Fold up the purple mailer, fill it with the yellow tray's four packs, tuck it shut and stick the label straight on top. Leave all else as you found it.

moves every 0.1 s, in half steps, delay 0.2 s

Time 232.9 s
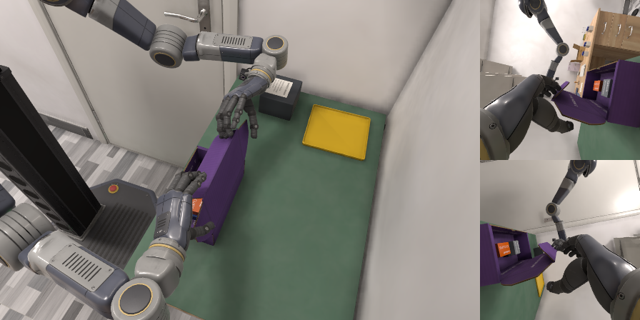C554 R486642326554561557462457582075t515502624i521592625m504592625r487592622l473593608e406638308 L505649379504561421582543538075t515498625i521408625m504408625r487408621l473407608e455637448

R494526502500502500500 L496502501502496499500i501507500
R491514503498514507500 L491502503508484506500
R485504505499528515500 L485502505512470510500
R481500507504536518500i500499500 L481502507510464516500i501505501
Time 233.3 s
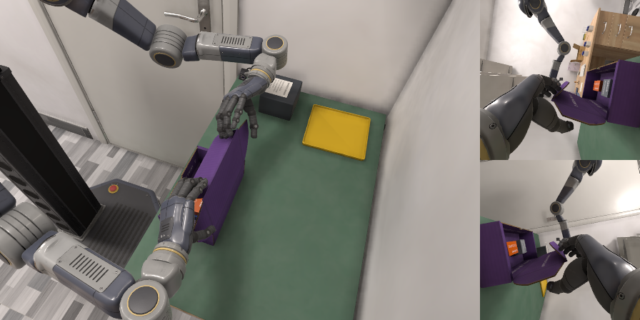C554 R486649327555561557463457582075t515502624i521592625m504592625r487592622l473593608e405640309 L505649379505561421581543539075t515498625i521409625m504408625r487408621l473407608e455638448

R482502509510536517500 L480504505505464520500i501504501e447544517
R486504509517532517500 L482506502500468523500i501502501
R488506508521526518500 L485508499495472527500
R492508507526516520500t502501501m500498501 L489510498492482532500i500499500
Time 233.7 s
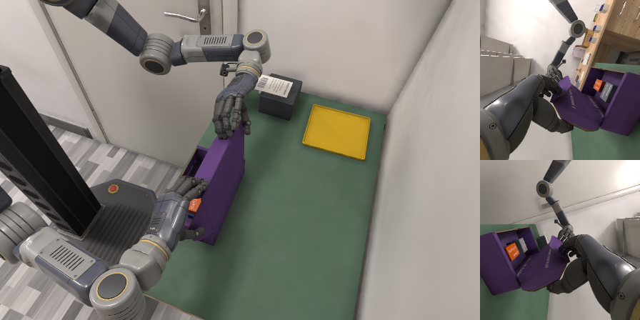C554 R483650328559567545489451587076t514501624i521592625m504593625r487592622l473593608e395650315 L502650381516567427564549559074t514499625i521412626m504408625r487408621l473407608e444648452

R494510506530508523500 L490512497492490537500t502499500
R496512506533506522500t503502501 L492512496489492540500i500499500
R495514510536506519500t505502501m500496500 L489514493484492540500t504497500r500505500l500504501
R497512514539506514500t504503501i500498501m500498500l500496501e484512514 L488512490481492536500t503493501i499502500m500503500r500502500
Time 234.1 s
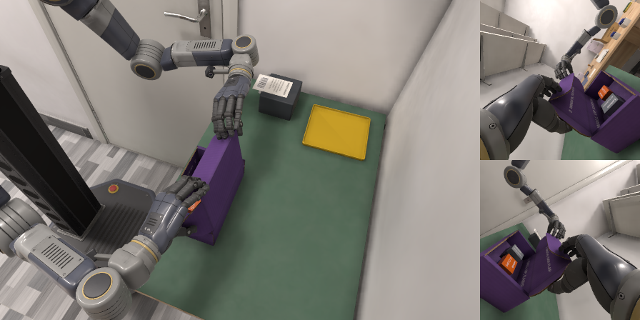C554 R481651329555567550509436576077t512501624i521592625m504594625r487592622l473593608e391653319 L499651381510566426542565564075t512499624i522411626m504406625r487408621l473407608e438652452

R498512518540506511500t503507501i500495501m500497500 L486512486478494533500
R501512521540504505500i500496500 L487512481472496529500
R504512522538500499500r500498500 L489514481471500525500t502499501i500501500
R503510516523498500500 L493510486483500517500t502502500i500499500
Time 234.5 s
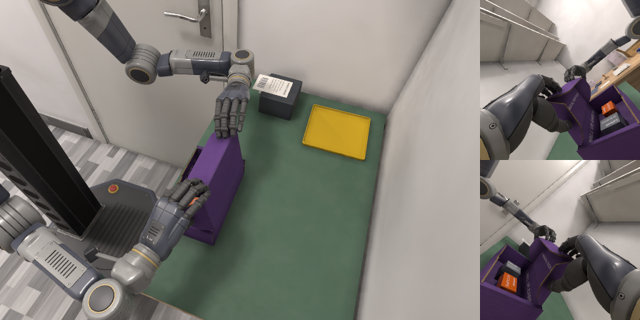C554 R480652332551556565519418554073t513504625i521589626m504594625r487593621l473590609e388656322 L497652379498555417520582554071t512495625i521411626m505407625r487408621l473414610e433655449

R501506510509498501500t502503500i500498500l500499501 Lt502503500m499501501
R500504506m500498500
Rt502503500m500497500l500498500
Rt502500500i500499500m500498500 L499502496501502502500t502497500i500502500m500503500
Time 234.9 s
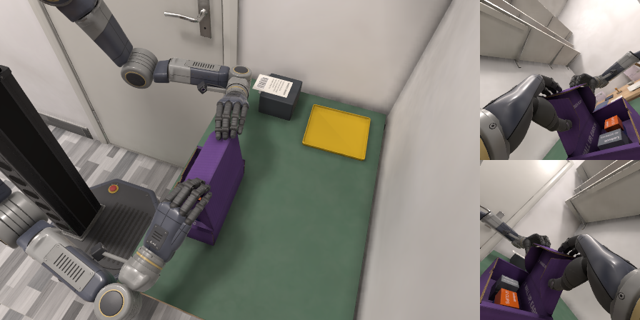C554 R480652335552543574519410538068t513507625i521587625m504593625r487593621l473590609e388657325 L496653377493542410510590542072t513495625i521411626m505407625r487407621l474414610e431656447

Rt502499500 L501494496503504509500t502495500
Rt502498500i501500500r500499500 L505484496506506517500l499497499
Ri500501500 L511478496508508529500t501495500i500502500m500503500l499498499
Rt501498500m499499500 L517480494512510540500t501497500m500503500r500502500l499499499
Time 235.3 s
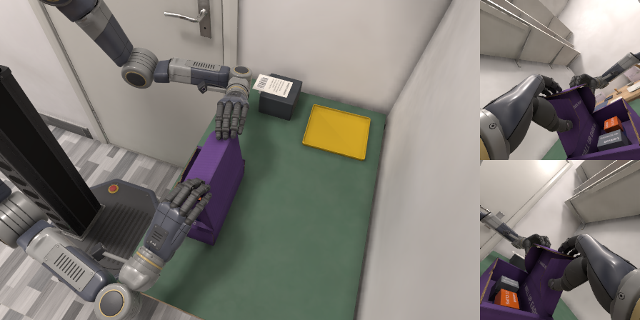C554 R480652335552542574519410538068t513507625i521587625m505593625r487593621l473587609e388657325 L496652377491543410508590542071t514496625i521412626m504407625r487407621l474414610e432656447

L519486493512512545500t500499500i500498500m499500500r500499500l499491497
L517494494511510543500t500504500i500495500m500498500
Rm500498500 L508504497507506525500t500504500m500498500l499493498
L500506500l499496499
